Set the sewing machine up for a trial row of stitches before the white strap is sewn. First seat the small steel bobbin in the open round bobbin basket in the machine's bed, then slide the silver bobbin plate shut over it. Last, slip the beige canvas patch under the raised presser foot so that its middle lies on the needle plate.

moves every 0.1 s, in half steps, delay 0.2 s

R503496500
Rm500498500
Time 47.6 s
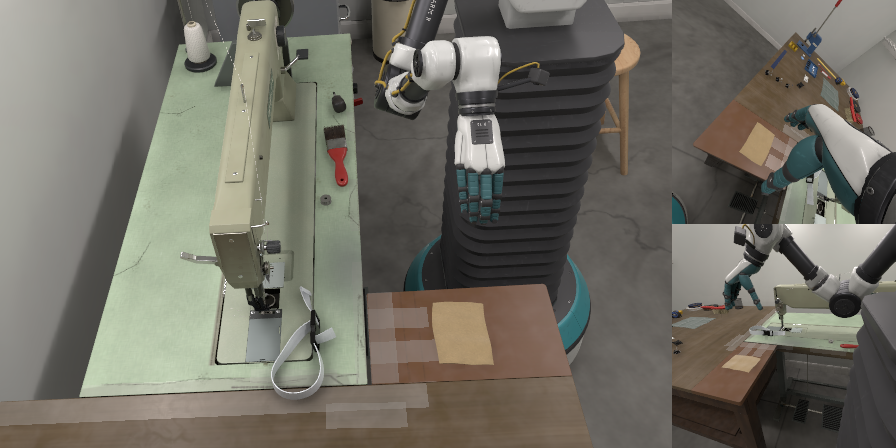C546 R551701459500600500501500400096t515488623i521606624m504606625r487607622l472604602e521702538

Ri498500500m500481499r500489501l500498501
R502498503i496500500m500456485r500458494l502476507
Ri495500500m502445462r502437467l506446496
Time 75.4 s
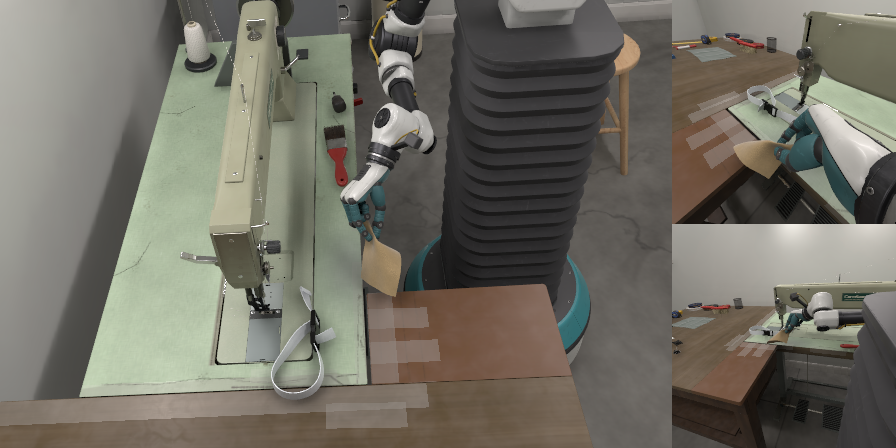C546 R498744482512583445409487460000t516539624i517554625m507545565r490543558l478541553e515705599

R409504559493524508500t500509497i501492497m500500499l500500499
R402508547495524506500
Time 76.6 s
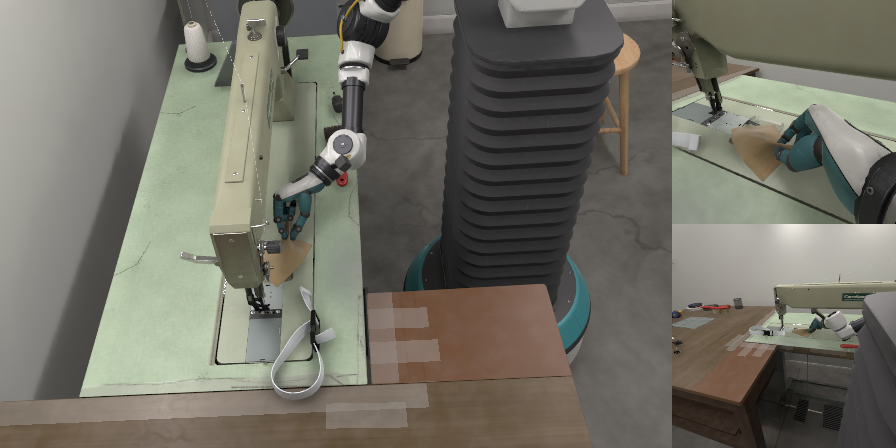C546 R455765497482578440403475496000t515538624i516554625m507544567r490542559l478540554e504699596

R477498477t500507498i501494498m500500498r500501498
Rt500505498l500501498
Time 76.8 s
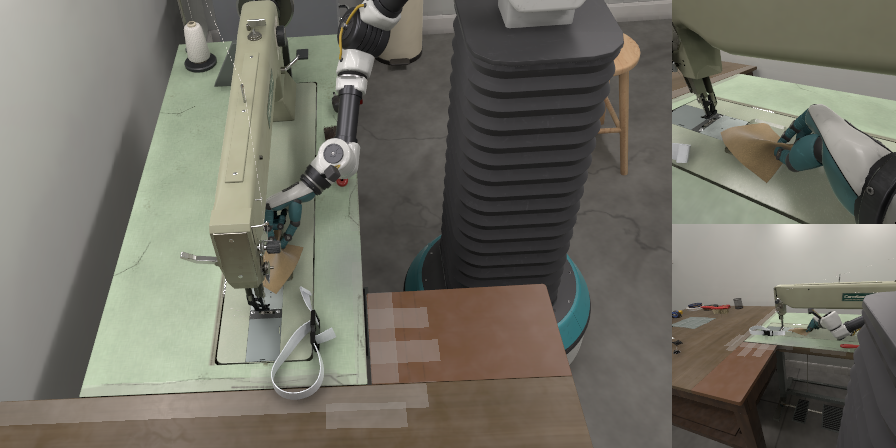C546 R450766493483579441403477498000t515539624i517554625m507544566r490542559l478540554e503700591

R503496500t500502499i500497499l500500499
Rm500500501r500500501l500500501
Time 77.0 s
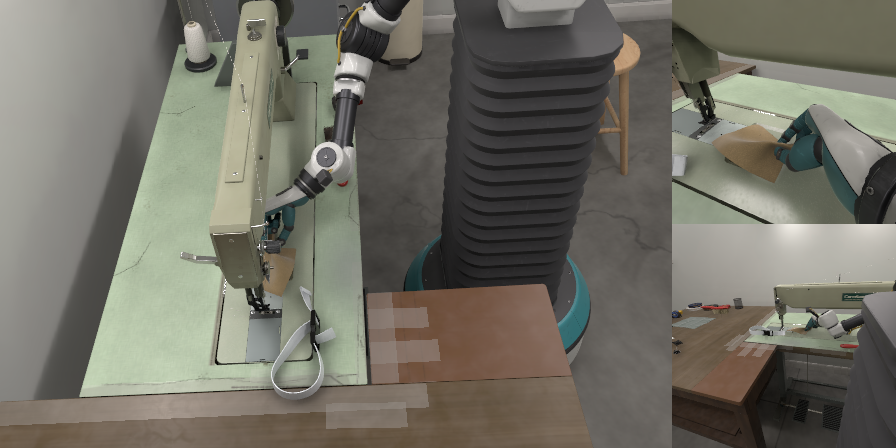C546 R449766492483579441403477498000t515539624i516554625m507544565r490542558l478541552e503700590

hold
R500498497m499500502r500499502
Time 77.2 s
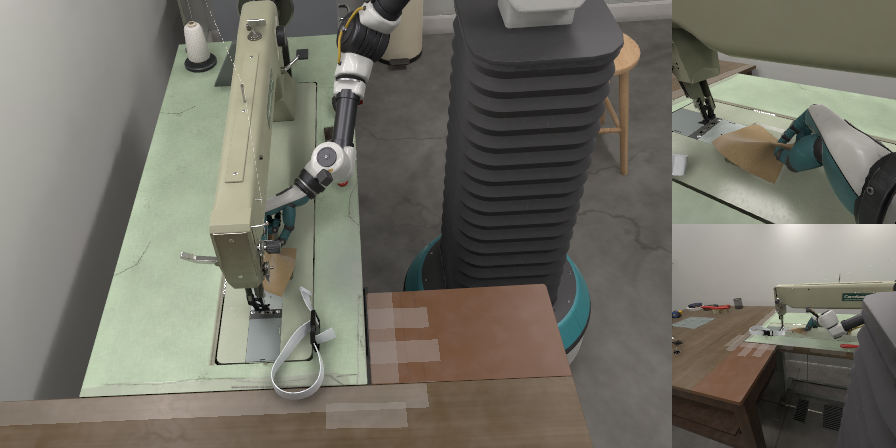C546 R449766492483579441403477498000t515538623i516554625m507544565r490542558l478541552e503700590

R503498480500500497500l501499501
R504498459500500493500
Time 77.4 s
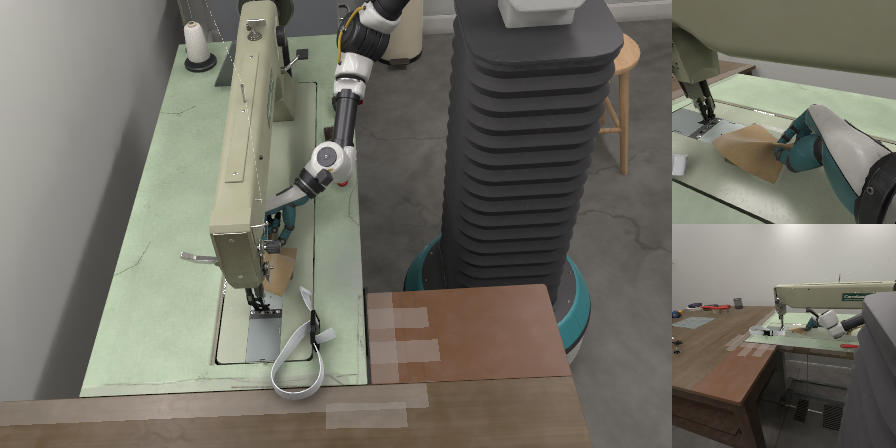C546 R449766492482579441403477498000t515538623i516554625m507544566r490542559l478541553e503700590

R502496443502502489500
R498496438503506488500
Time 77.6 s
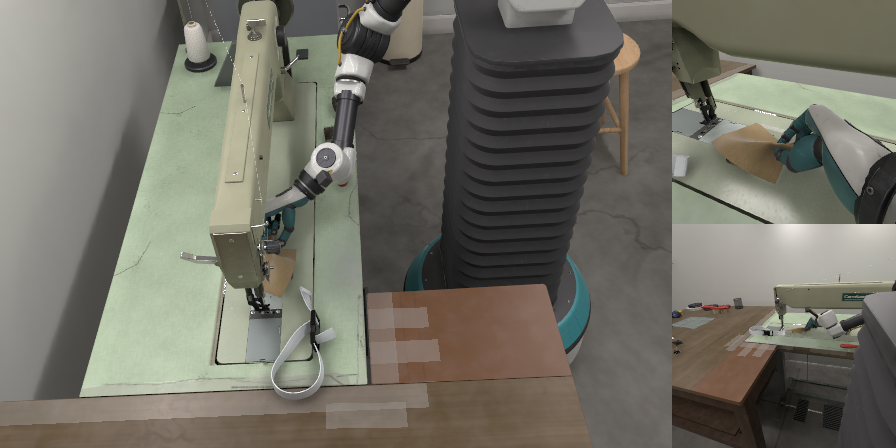C546 R449766489484579441402479498000t515538623i516554625m506544567r490541560l479540554e504701587

R498496434503508488500
R496498432502508486500
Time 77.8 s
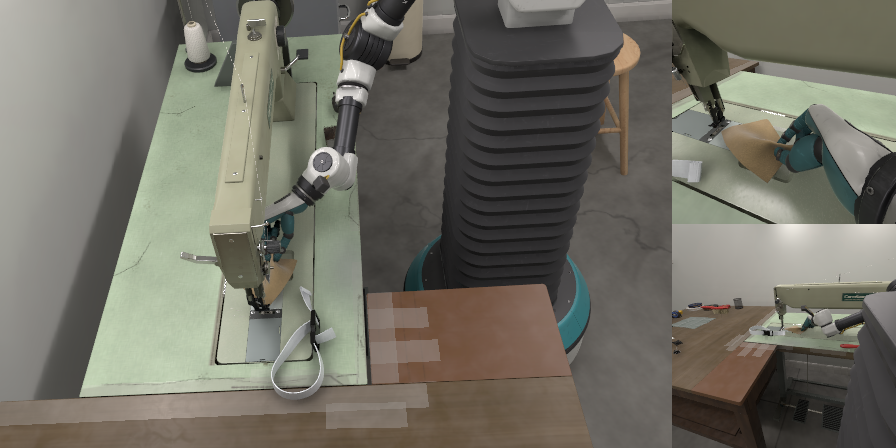C546 R449766483487580442401484500000t515538623i516554625m506544567r490541560l479540554e505703581

R496498435502508486500
R495496441499508486500t500504499
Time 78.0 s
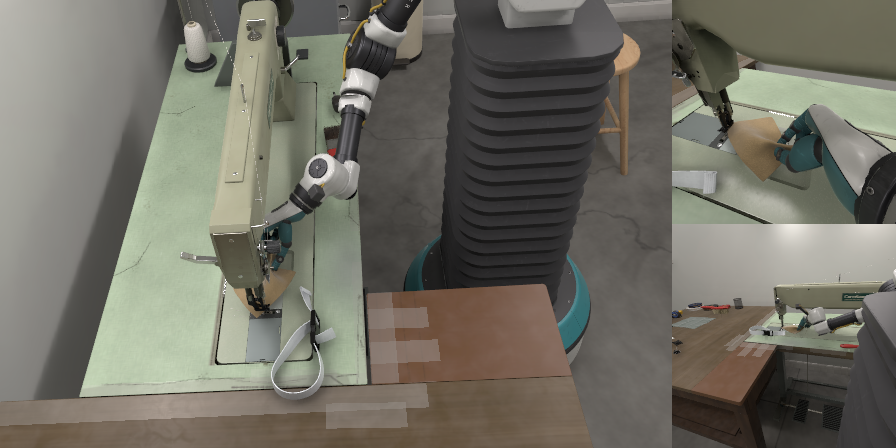C546 R448766476489581442401488502000t515538623i516554625m506544567r490541560l479540554e507704574

R496496445498508487500t500503499
R497498450496508488500
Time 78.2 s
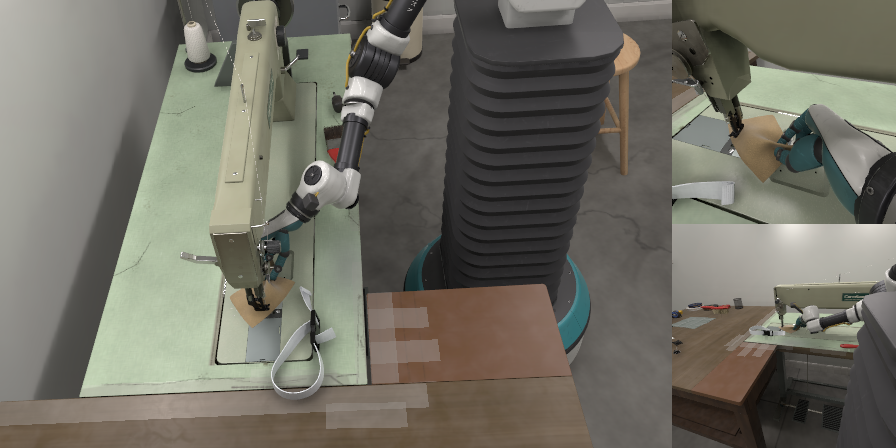C546 R448766470491582443400493505000t515538623i516554625m506544567r490541560l479540554e509705567

R500502460496506491500
R500506477497504492500t500503500
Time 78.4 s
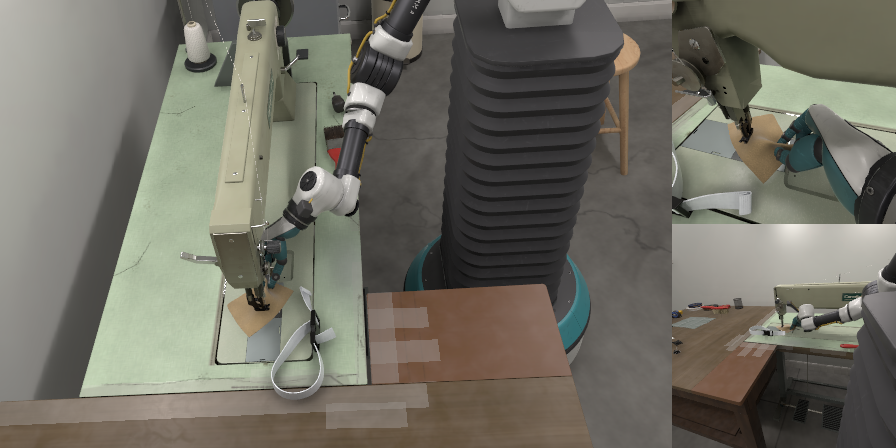C546 R447766465494581442400497508000t515538623i516554625m506544567r490541560l479540554e510705561

Rt500498500i500503500m500500502r500500501l500500501
Rt499488501i499513501r500499503l500500502
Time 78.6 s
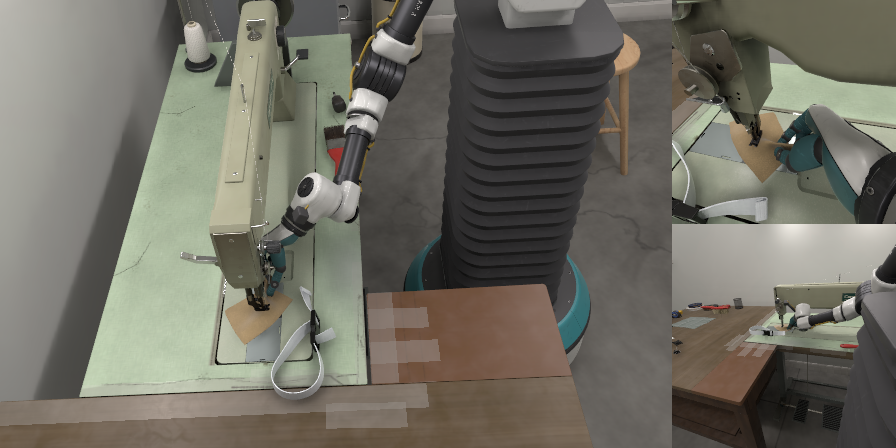C546 R447766462495580441400500509000t516538623i516554625m506544567r490541560l479540554e511704557

R501504502t499480501i499520501m500498505r500498504
Rt498480501i498521501r500498504l500500502
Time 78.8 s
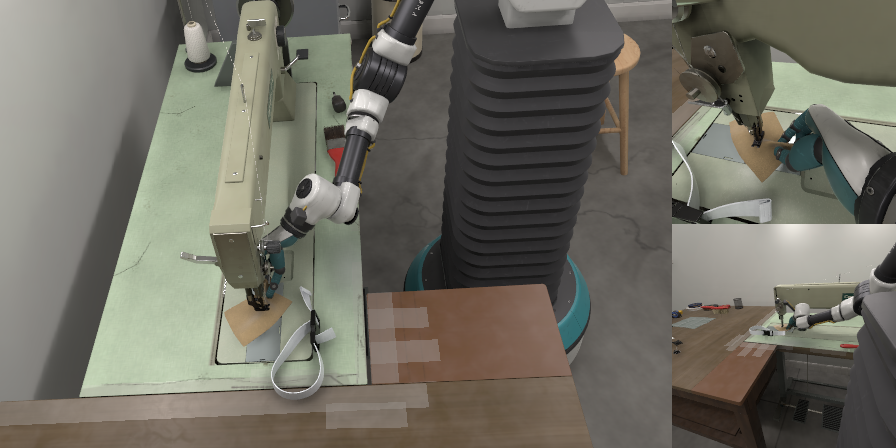C546 R447767462495580440400501509000t517536623i516557625m506544569r490541561l478540555e511704556

Rt498484500i498517500m500499504r500500502
Rt498489500i498513500r500500502l500500502
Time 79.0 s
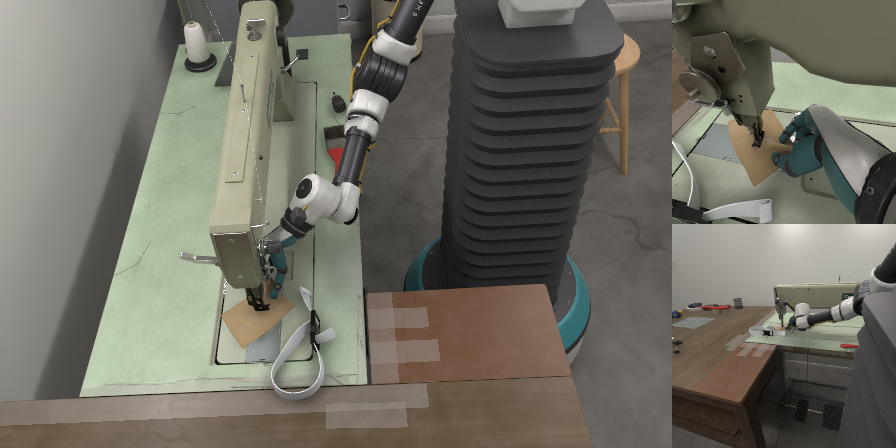C546 R447766462495580440400501509018t516523624i516569625m506543572r490539564l478540556e511704556

Rt499492500i499510500m500501502r500501501
Rt498495500
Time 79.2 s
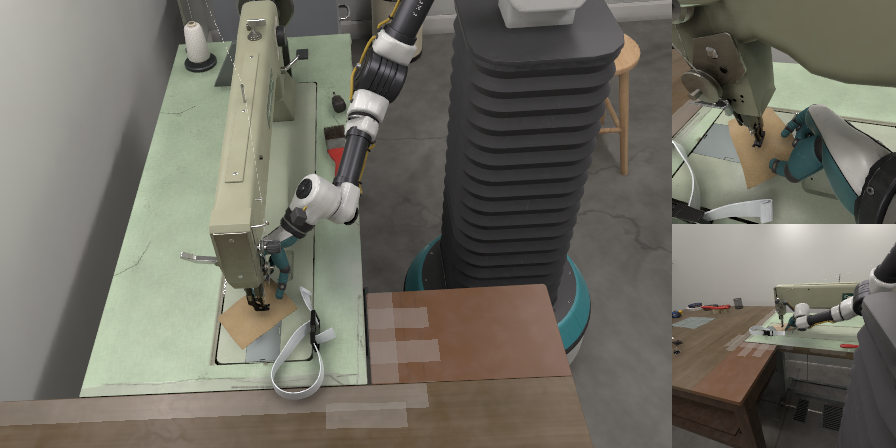C546 R447766462495580440400501509029t516516624i515576625m506543573r490540565l478540557e511704556

Rt498497500l500500501
Rt499499500i499506500l501499502
Rt499506500i499498500m500500499l501499501
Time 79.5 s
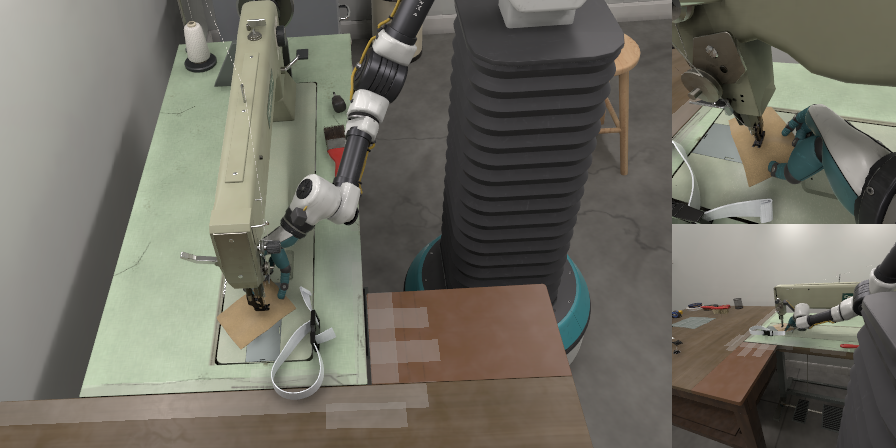C546 R447766462495580440400501509030t516515624i516576625m506543574r490540566l479539560e511704556

Rt500511499i500492499m500500497r500500497l501500498
Rt500513499i501490499
R505504504m500500497r500500497l501500497
R512504503m500500497r500500497l500500498
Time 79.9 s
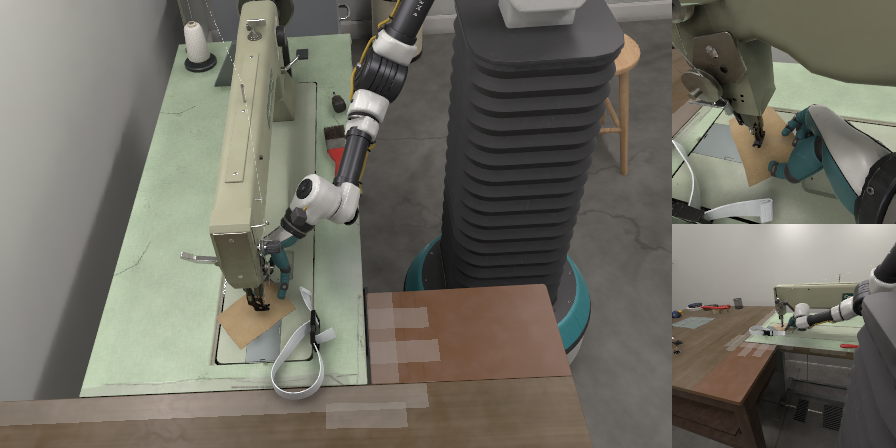C546 R447766462495580440400501509030t516515624i516576625m506543572r490540563l479540557e511704556

R518502501m500500497l500500498
R523502500t498508499i499499501m500500497r500500497l500500498
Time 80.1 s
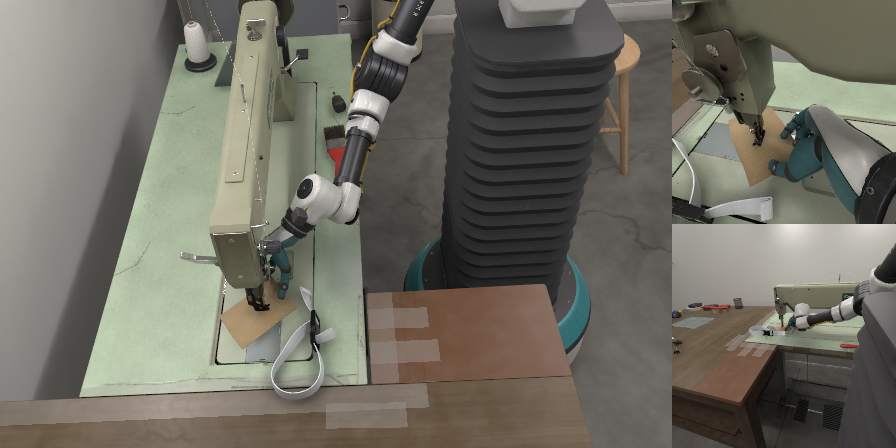C546 R449767462496580440400501509021t517519624i517568624m506543570r490540562l479540556e511704556

R522494503501500504500t498504500i499501501m500500497l500501498
R522476509498502511500m500501498r500501499
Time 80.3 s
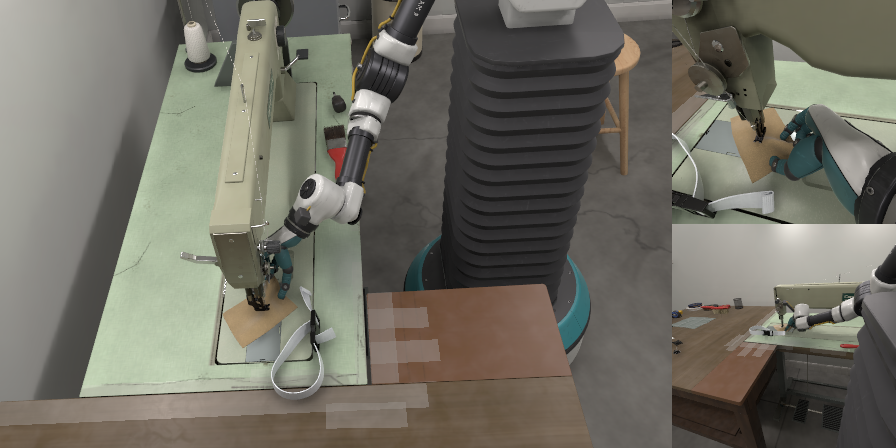C546 R450767462496580440400501509015t517525624i516567624m506543568r490540560l479540555e512705557

R530456520496504518500t499498500i499502500
R551438534499506521500t499492501i499508501m500500502r500500502l500500502
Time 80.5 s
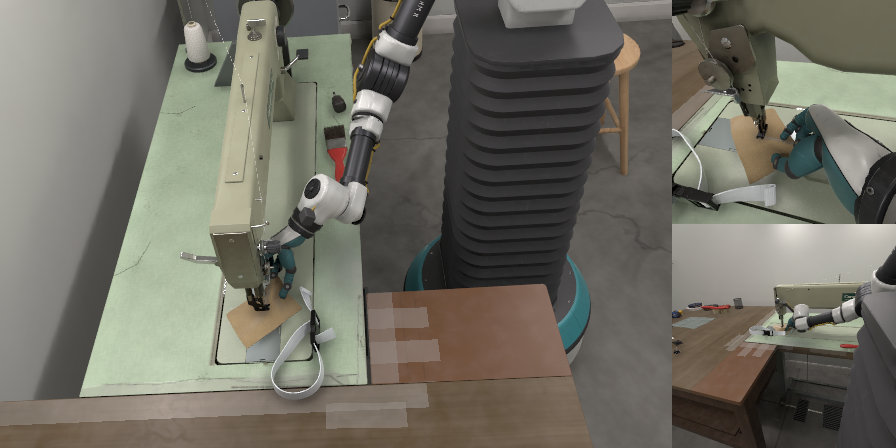C546 R452766462493580441400499510015t516526624i516568625m506544567r490540559l479540554e513706559

R572436548500508520500t500484501i500516501m500501504r500498503l500499504
R585436556503508518500t500482500i500517500m500499507r500500506
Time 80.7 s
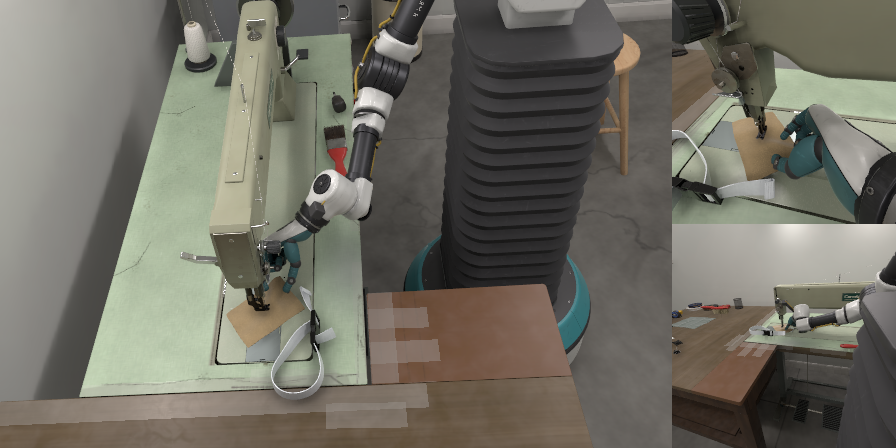C546 R456760465486579440401492512018t515524624i515571625m506544567r490541560l478541554e513707565

R589438558505510516500m500500505r500500504l500500503
R592436558505510516500m500499504r500501503l500500502
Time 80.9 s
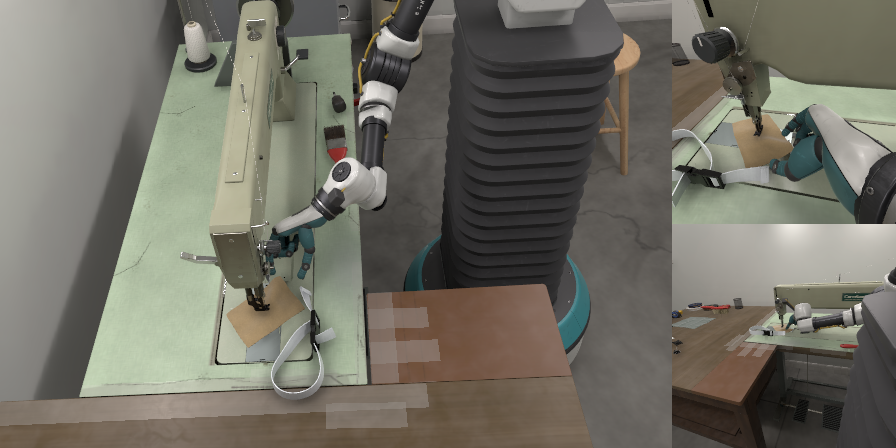C546 R463754471480578441402486514036t515512625i515583626m506544571r490539563l478540557e516709573

R576448548504508512500t500498500i500501500
R545468529
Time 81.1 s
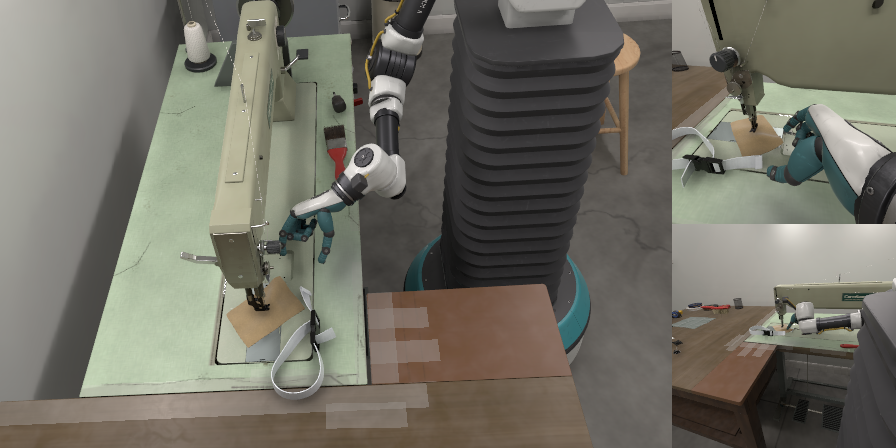C546 R472748476474578443404480517044t515507624i515587625m506544574r490540565l478540558e520711578

R514488509500502503500
Rl501499501
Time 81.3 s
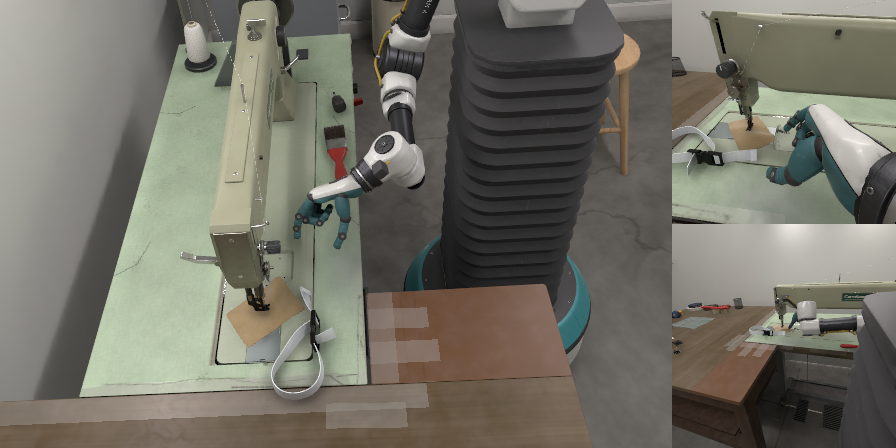C546 R477744480471578444404478519044t515506624i515587625m506543574r490540566l478540559e524712581

hold
hold
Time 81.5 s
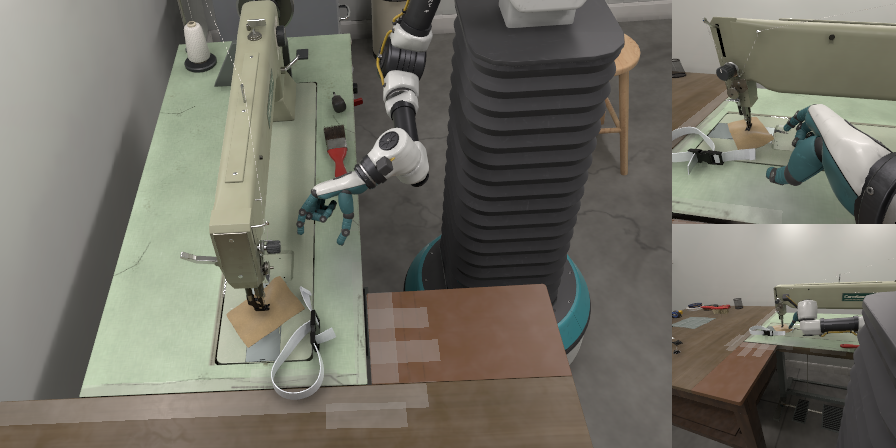C546 R477744480470578444405477519044t515506624i515587625m506543575r490540566l478539559e524712581

hold
R504496499
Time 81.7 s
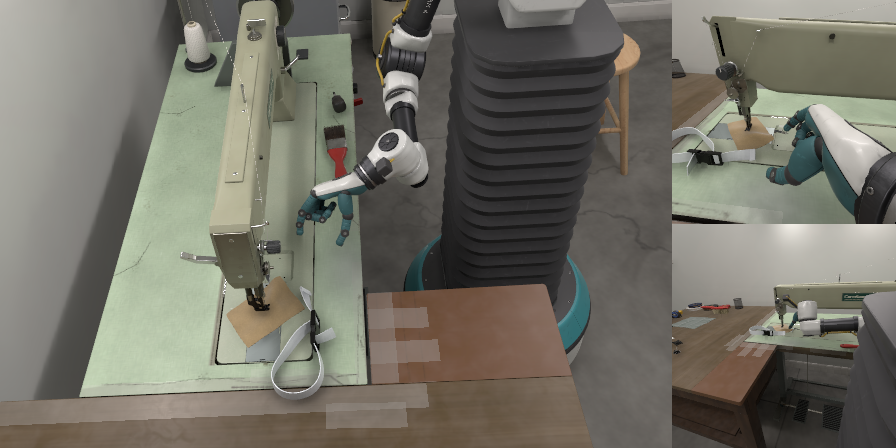C546 R477744480470577444405477519044t515506624i515587625m506543575r490540566l479539560e524712581

R506498498
hold
hold
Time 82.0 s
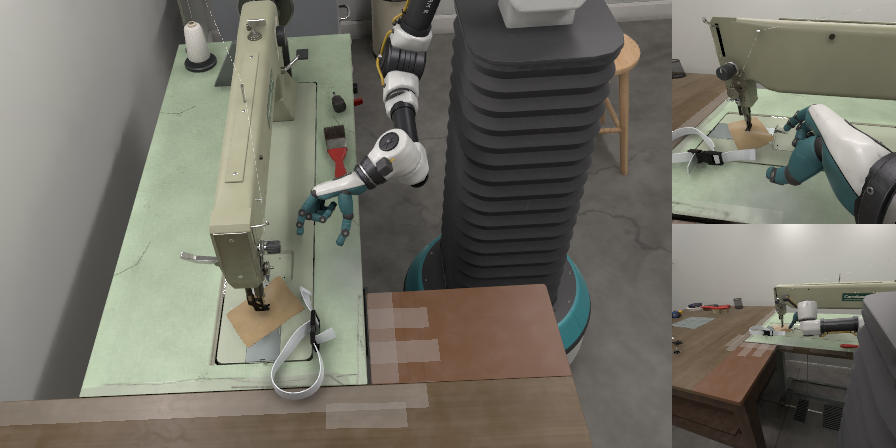C546 R477744480470577444405477519044t515506624i515587625m506543575r490540566l479539560e524712581

hold
hold
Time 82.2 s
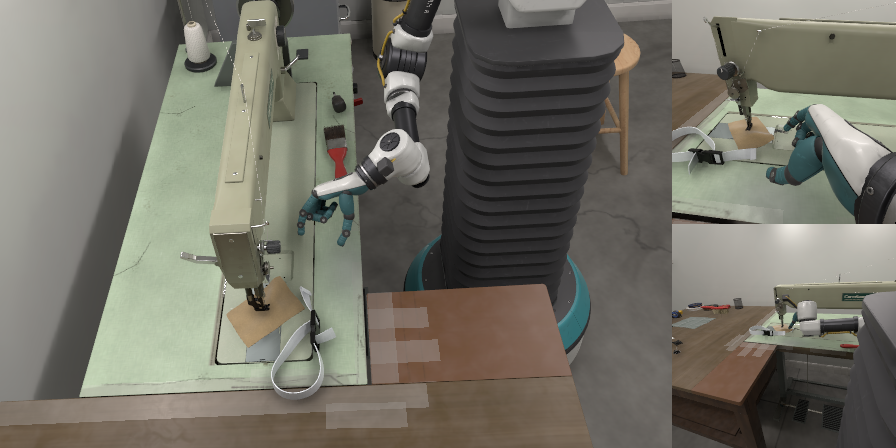C546 R477745480470577444405477519044t515506624i515587625m506543575r490540566l479539560e524712581

hold
hold
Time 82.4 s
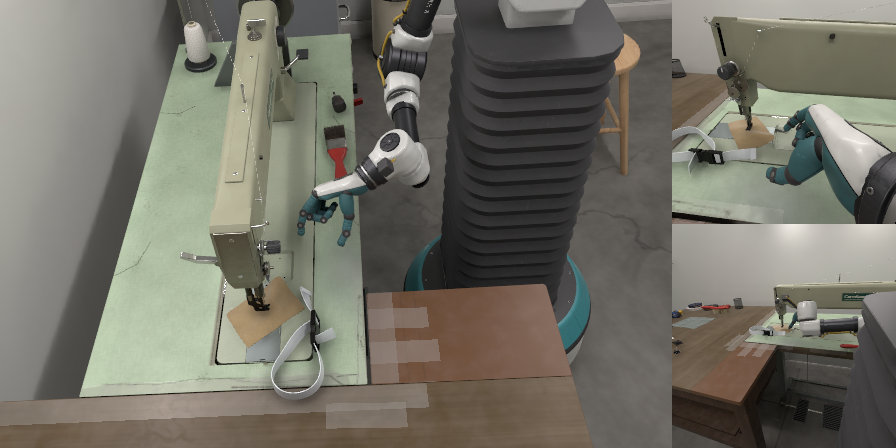C546 R477745480470577444405477519044t515506624i515587625m506543575r490540566l479539560e524712581

hold
hold
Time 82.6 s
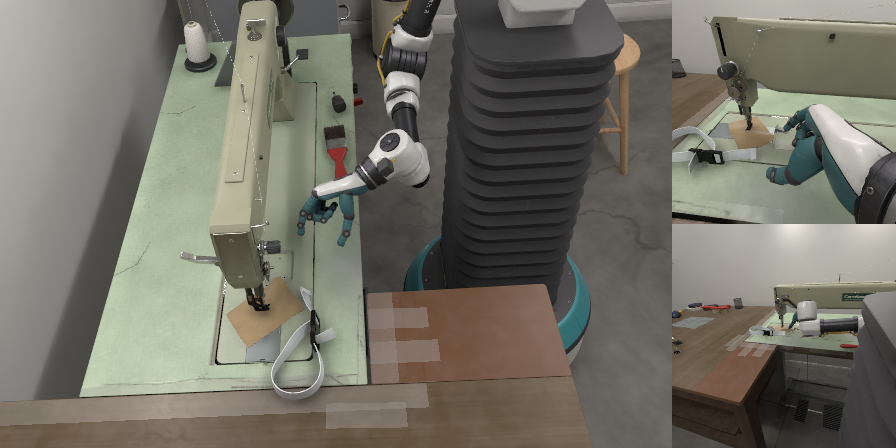C546 R477745480470577444405477519044t515506624i515587625m506543575r490540566l479539560e524712581

hold
hold
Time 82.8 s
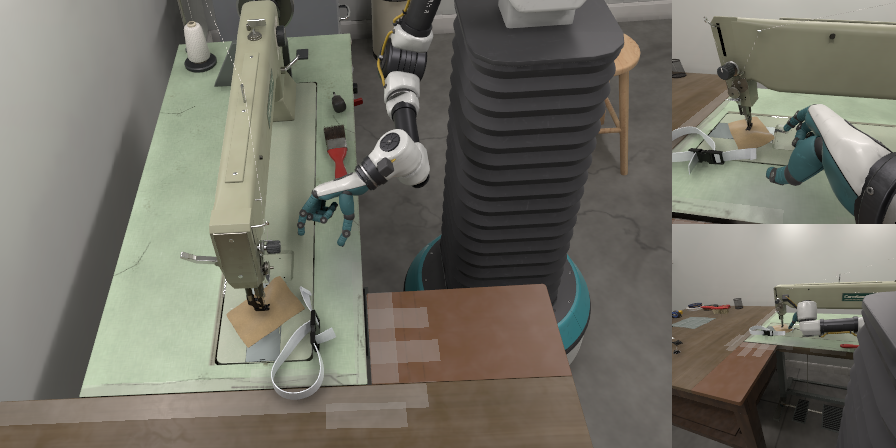C546 R477745480470577444405477519044t515506624i515587625m506543575r490540566l479539560e524712581

hold
hold
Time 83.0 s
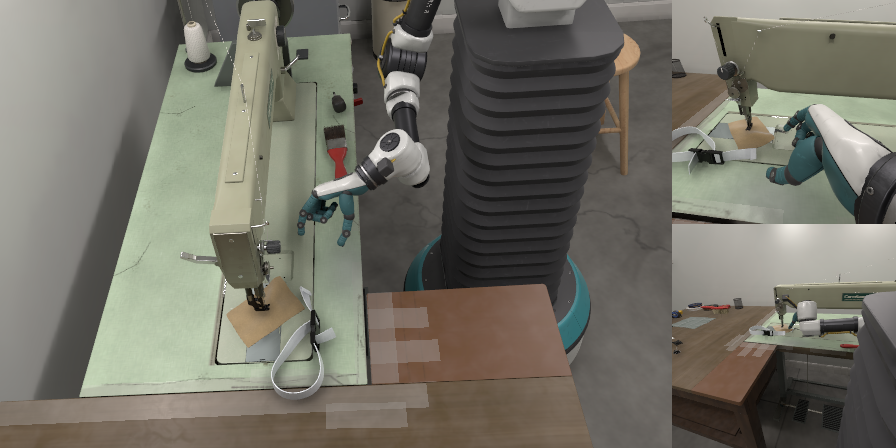C546 R477745480470577444405477519044t515506624i515587625m506543575r490540566l479539560e524712581

done
